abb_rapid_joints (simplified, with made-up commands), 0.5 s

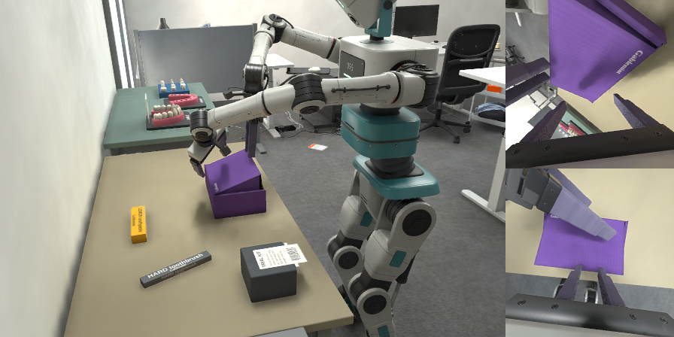R joints 112 15 -117 95 -74 67 71, 465 -42 955, 9 0 -100, 4 -100 0, 40. L joints 94 7 -127 41 -9 63 143, 594 -31 943, -11 -70 -70, 65 49 -59, 115. Torso joints 385. Base. Camera 640 1265 1482, -13 -90 -41, -99 15 -3
T_ROB_R: MoveAbsJ [112.3,14.9,-117.1,95.5,-74.0,66.7,71.3], v10, fine, tool0;
T_ROB_R: g_MoveTo 39.8;
T_ROB_L: MoveAbsJ [93.9,7.3,-127.3,41.3,-9.1,63.4,143.1], v10, fine, tool0;
T_ROB_L: g_MoveTo 114.6;
Set_torso [384.8];
Set_base [0.0,0.0,0.0];

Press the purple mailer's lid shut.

T_ROB_R: MoveAbsJ [106.3,13.1,-121.1,94.5,-79.9,61.0,73.7], v150, fine, tool0;
T_ROB_L: MoveAbsJ [99.9,32.6,-128.0,69.9,-5.9,52.6,143.0], v300, fine, tool0;
T_ROB_L: g_MoveTo 66.5;
Set_base [-0.1,0.0,0.0];
